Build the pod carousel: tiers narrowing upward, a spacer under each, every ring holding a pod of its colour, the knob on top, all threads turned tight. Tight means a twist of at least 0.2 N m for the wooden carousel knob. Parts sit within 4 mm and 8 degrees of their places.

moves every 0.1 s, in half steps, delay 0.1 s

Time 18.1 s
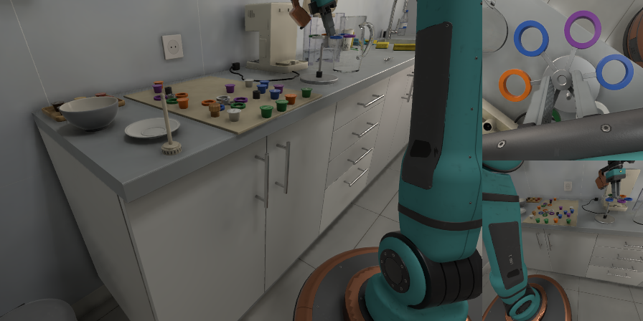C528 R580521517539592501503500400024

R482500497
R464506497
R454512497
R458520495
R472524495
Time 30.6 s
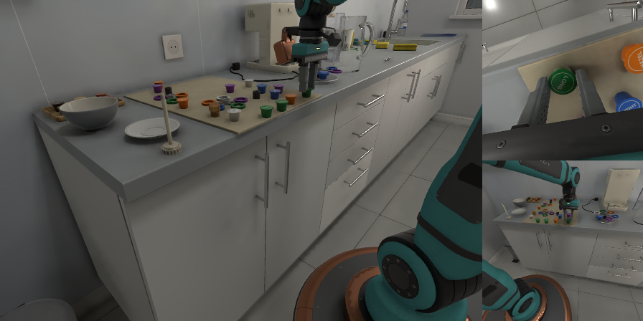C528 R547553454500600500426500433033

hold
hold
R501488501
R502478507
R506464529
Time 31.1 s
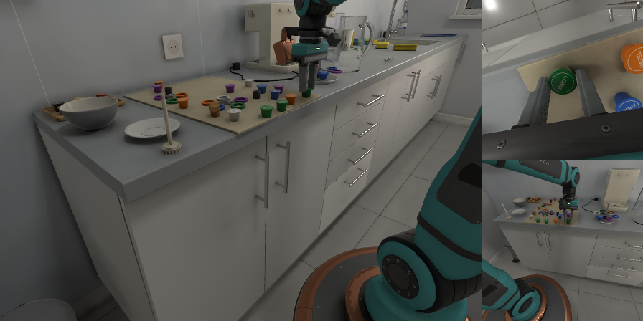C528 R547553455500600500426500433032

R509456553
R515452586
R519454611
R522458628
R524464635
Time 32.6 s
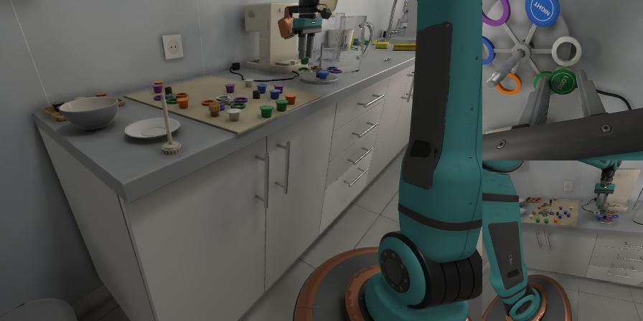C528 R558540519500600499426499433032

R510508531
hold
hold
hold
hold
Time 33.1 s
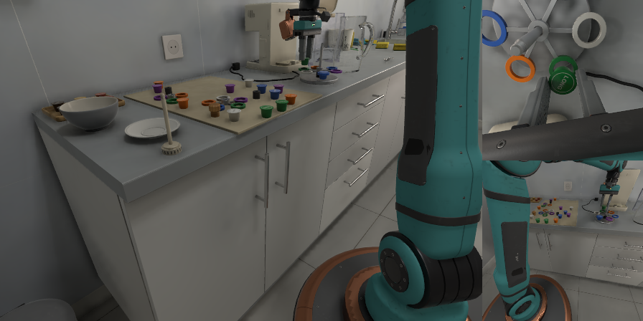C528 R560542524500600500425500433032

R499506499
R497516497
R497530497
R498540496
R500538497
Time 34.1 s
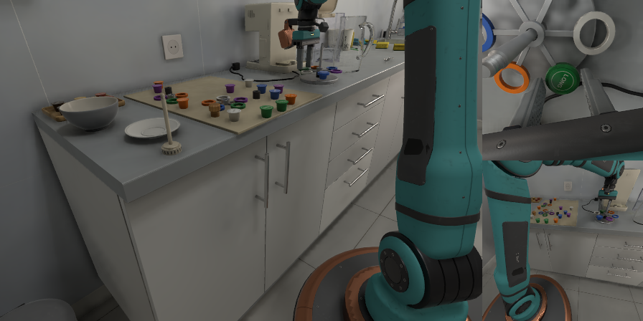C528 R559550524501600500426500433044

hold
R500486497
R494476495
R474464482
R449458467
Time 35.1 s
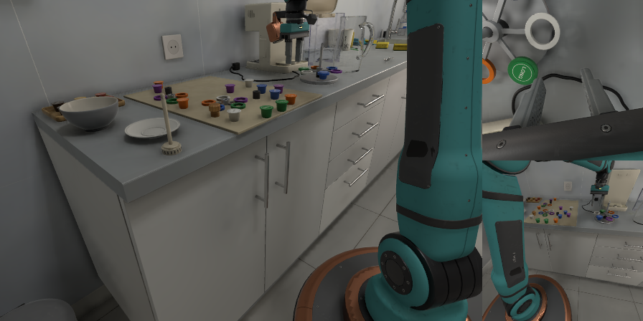C528 R543543515501600500426501433044

R372498421
R372504421
R374508422
R383512427
R396514436
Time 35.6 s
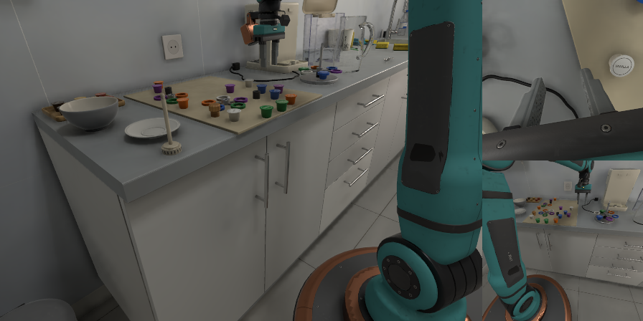C528 R519544500501600500426501433044

R421516450
R446516465
R471512479
hold
hold
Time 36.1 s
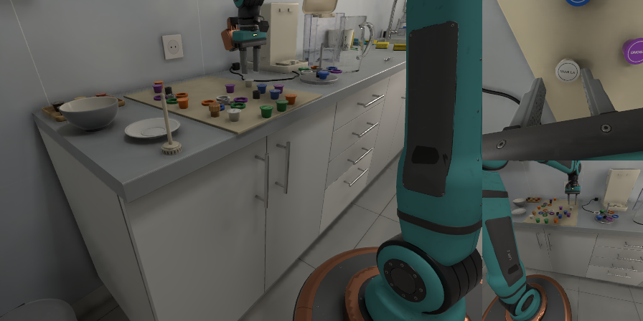C528 R506547493501600500426501433044

hold
hold
R497506497
R496514496
R496526496
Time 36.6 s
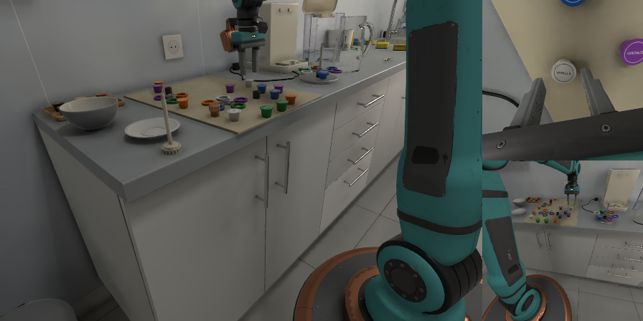C528 R505547492501600500426500433044

R497534497
R500530497
R500522497
hold
hold
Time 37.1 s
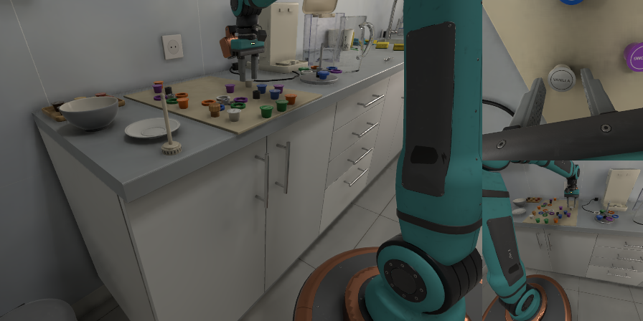C528 R505553492501600500426500433044

R501500499
R501498499500500500487
hold
R500498497
hold
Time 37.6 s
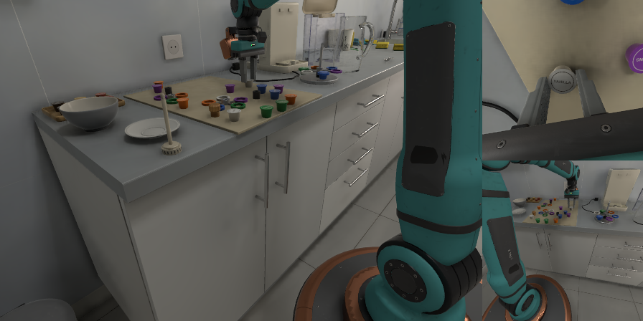C528 R505553492501600500426500433033

hold
hold
R504486498
R511474499501498501500
R537460509501490501500
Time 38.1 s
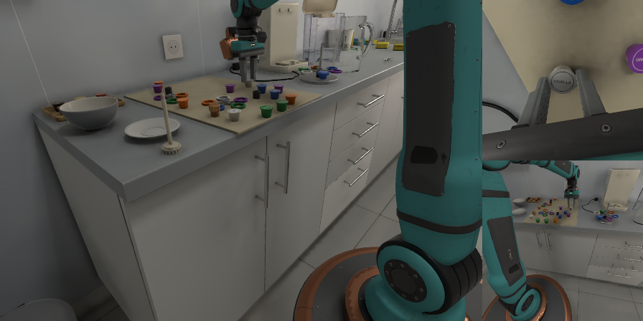C528 R505553492501600500426500433033

R567452518500482500500
R600450529500472500500
R625454537500466500500
R641460542500460500500
R648466543500458500500
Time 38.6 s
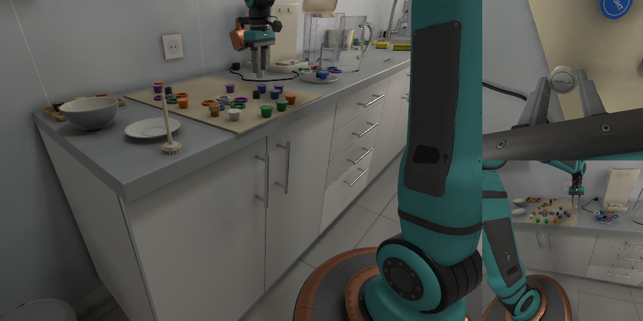C528 R520545497500600500436500423033

R650472544500458500500
R649476544500458500500
R643482543501462497500
R631490537501464497500
R601500529501472497500
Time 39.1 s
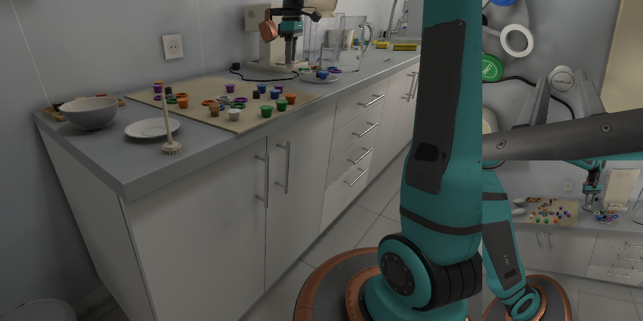C528 R547541506499600500458500409033

R571506519500480500500
R540506508
hold
hold
hold
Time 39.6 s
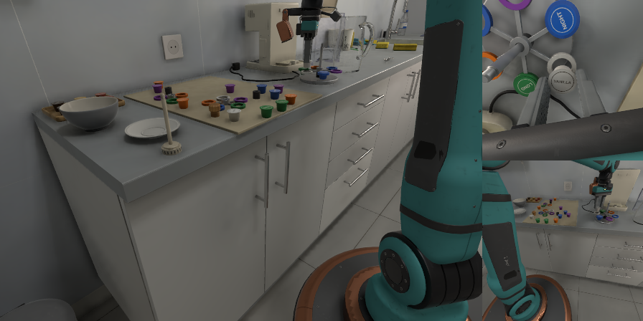C528 R559542509499600500468500405033

hold
R502506499
R502516499
R501530497
R501540497
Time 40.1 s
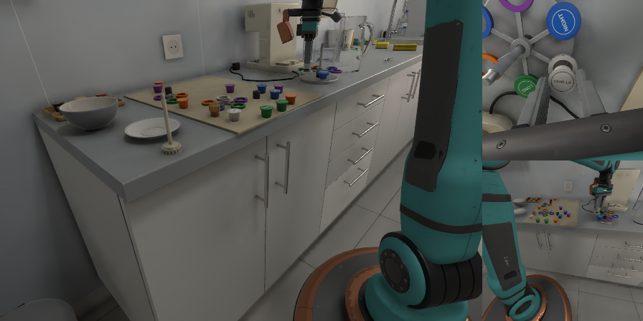C528 R559543509500600500468500405033

R501536497
R499528498502500499512
R499516498
hold
R501502497500500500500
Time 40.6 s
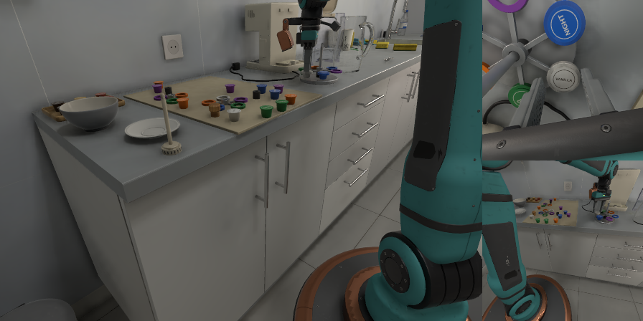C528 R559549509500600500468500405045

R501498497
hold
hold
R499486496
R495476491500502500500
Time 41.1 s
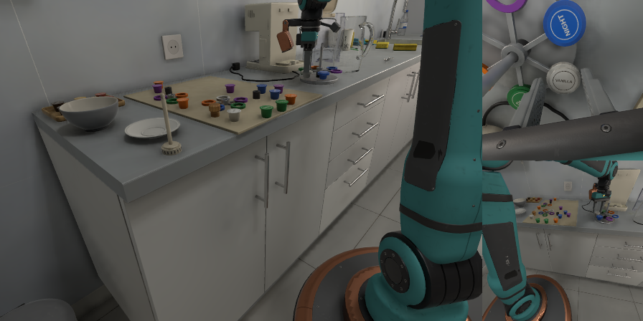C528 R559550509500600500468500405045

R483462474500512500500
R468458454500524500500
R451462432500536500500
R439470418500544500500
R433480411500548500500
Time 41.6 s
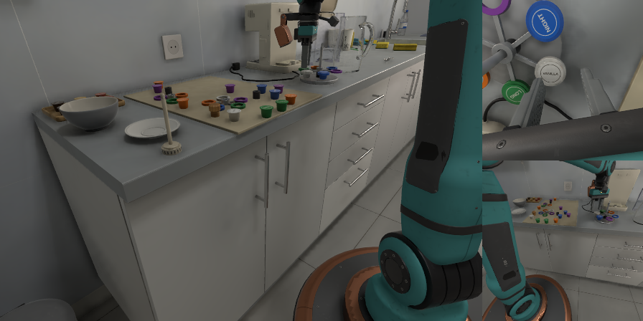C528 R554544503500600500457500410045

R431488407500550500500
R431494406500550500500
R430498405500550500500
R430504405500550500500
R432508406500550500500
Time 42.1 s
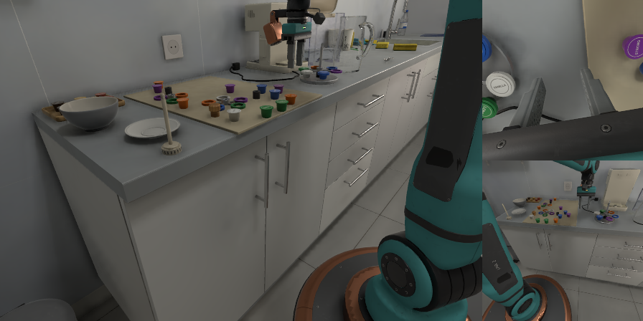C528 R541542486501600500431500428045

R433512409500548500500
R437516414502546501500
R450518433500536503500
R465518451501526503500
R481514473
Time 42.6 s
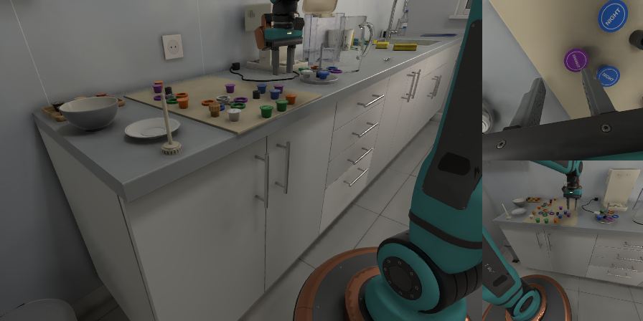C528 R529545471500600500413501451045

R490506485500508500500
hold
hold
hold
hold
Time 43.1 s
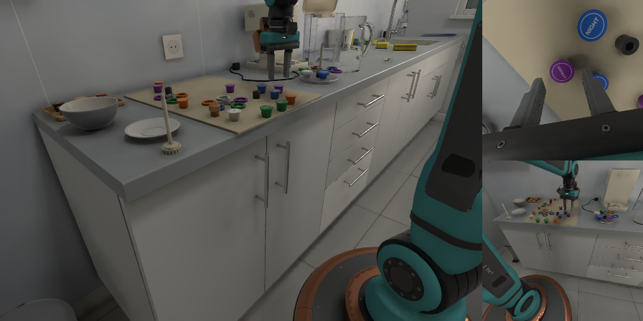C528 R527547469500600500410500455045

R501506498
R504516497
R504528497
R504536497
R501530498
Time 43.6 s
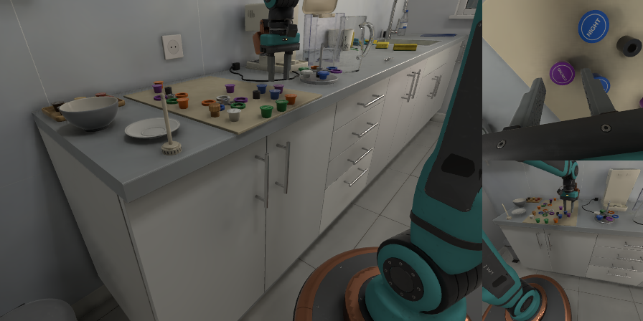C528 R528549468500600500411500455045

R501522498
hold
hold
hold
R499498497500500500487
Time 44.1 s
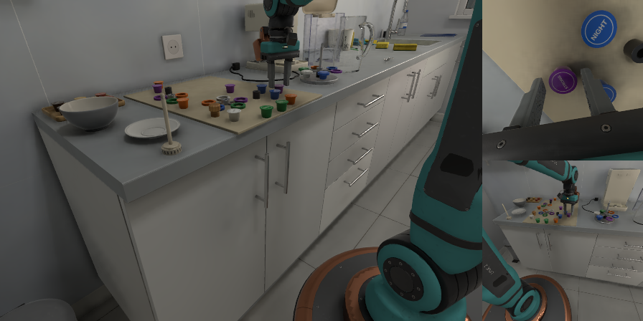C528 R528553469500600500411500455045

hold
hold
R501500498500500500497
hold
hold
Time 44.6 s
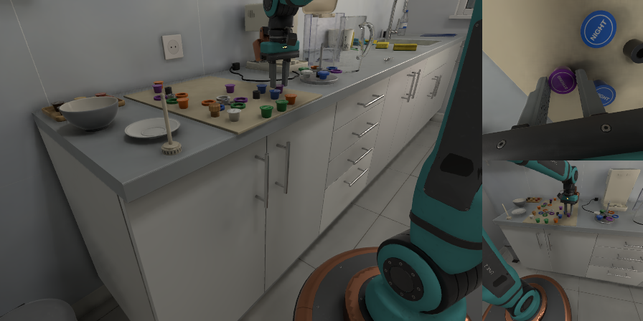C528 R528553468500600500411500455032

R503490499500500500496
R507478504500500500509
R524464514500502500500
R546452530500506500500
R571450546500510500500
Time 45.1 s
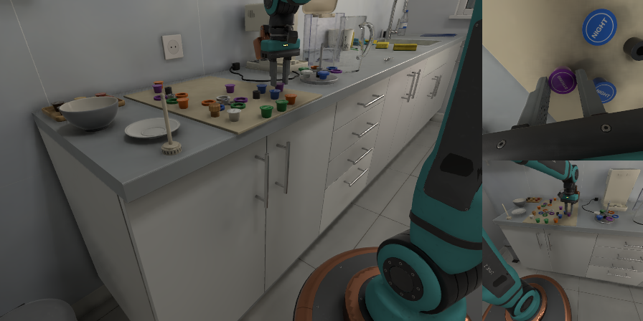C528 R529551470500600500410500456033

R592450563502512501500
R604456574502514501500
R611460579503514499500
R616466580501516498500
R616468580501516498500
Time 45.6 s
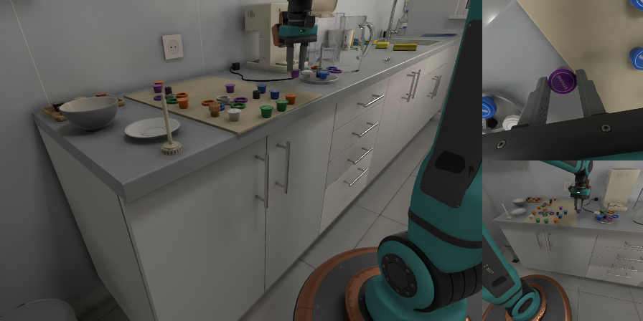C528 R546542482499600500407499463033

R619474580501516498500
R618480579501514498500
R619488578501514498500
R618496577501514498500
R611504569500514500500
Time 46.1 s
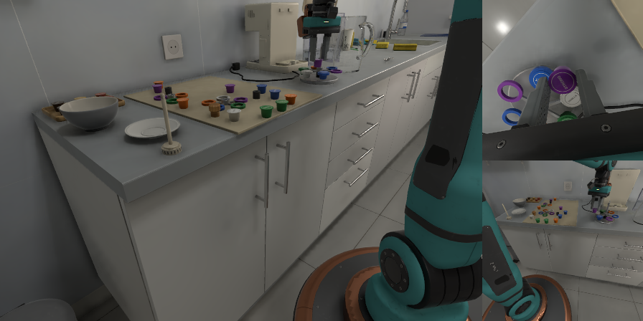C528 R568539498500600500404500472033

R597512560500512500500
R574516542500510500500
R551516529
R530512513500504498500
hold
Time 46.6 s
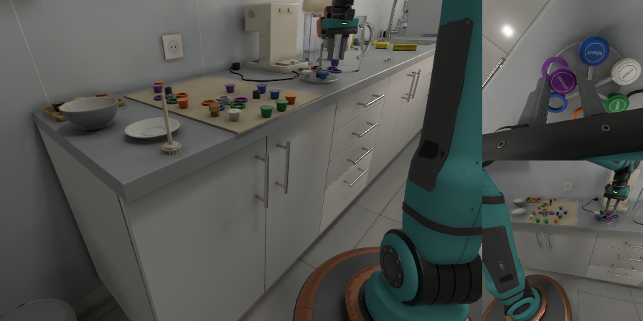C528 R584541508499600500402499479033

hold
hold
hold
R500506498
R500516498
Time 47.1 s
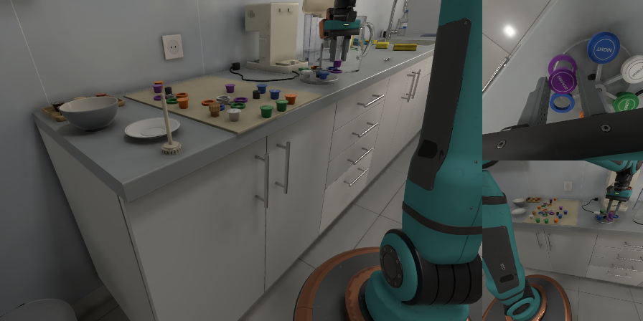C528 R585542508500600500402500480033

R500530498
R500538498
R500536498
R500528498500500500512
R500516498
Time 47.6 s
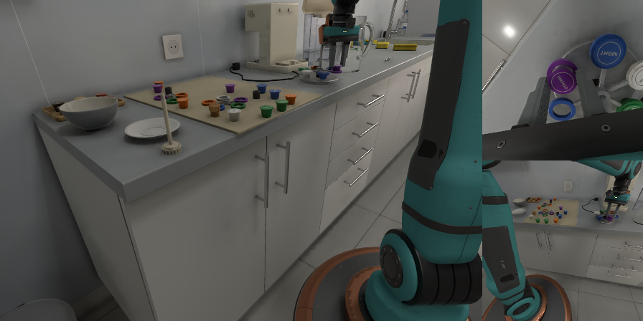C528 R585548508500600500402500480033

R501508496
hold
hold
hold
hold
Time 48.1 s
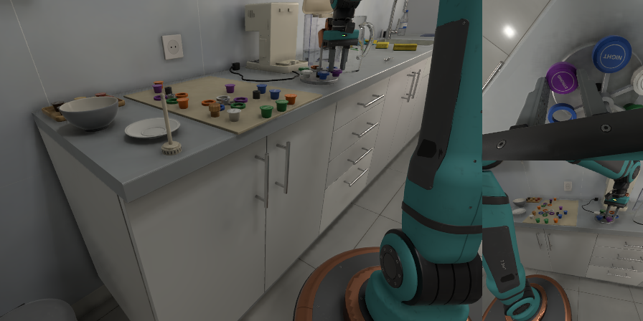C528 R585550508500600500402500480045

hold
hold
hold
R498484498
R491472494
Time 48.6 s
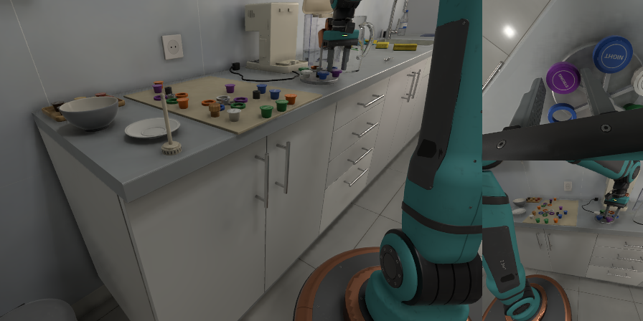C528 R585550508500600500402500480045

R466456485
R438448473
R405450458
R381458445
R367472434502500500500
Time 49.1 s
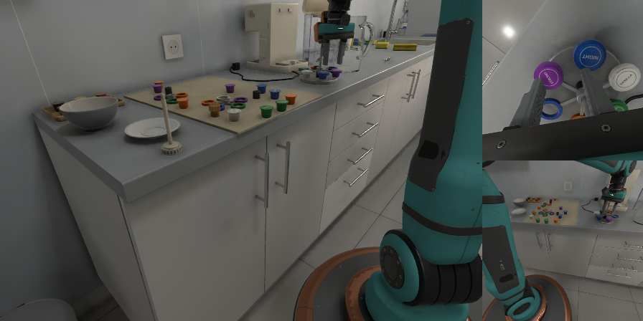C528 R576542504500600500402500480045

R360484428
R359494422
R359498420
R360504418
R362508418
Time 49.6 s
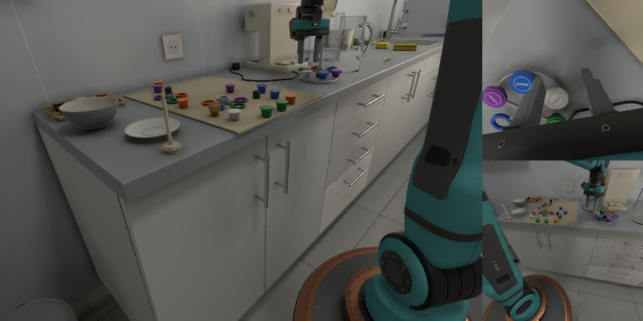C528 R550540491501600501402501480045

R362512418
R364518419
R371520422
R384522429
R411522445
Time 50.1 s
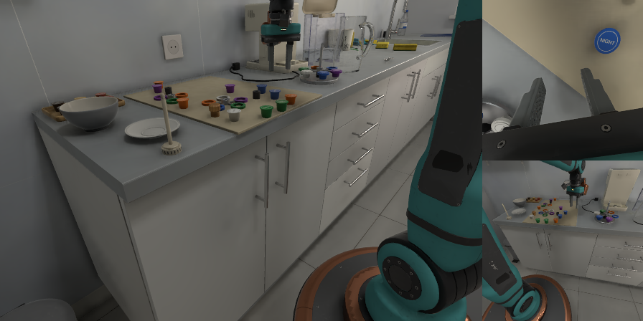C528 R525543477501600501402501480045

R439520461
R466516477
R484510489498500502500
hold
R498498498
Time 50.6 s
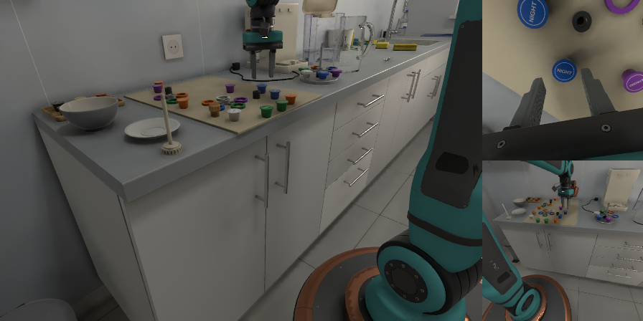C528 R515547471500600500402501480045

hold
hold
hold
R500506498
R500516498
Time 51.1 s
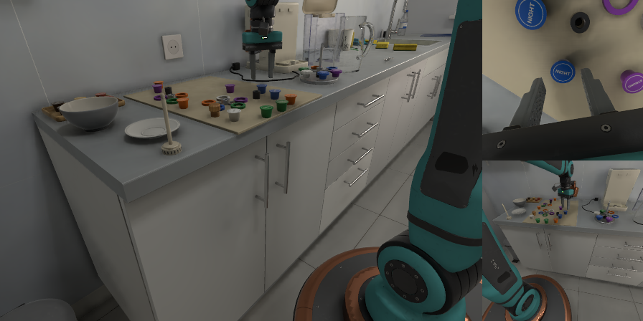C528 R515547471500600500402500480045

R498528498
R498534498
R498530498
R500522498
hold
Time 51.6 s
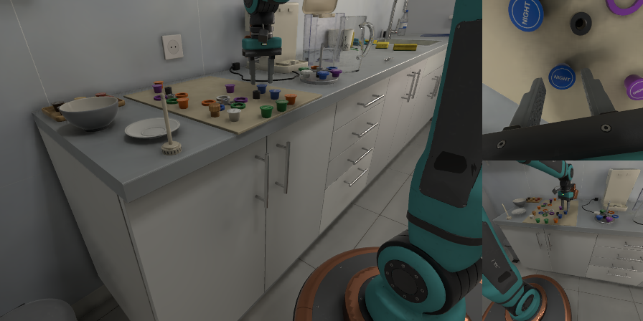C528 R514552471500600500402500480045

hold
hold
R500498498502500500487
hold
hold
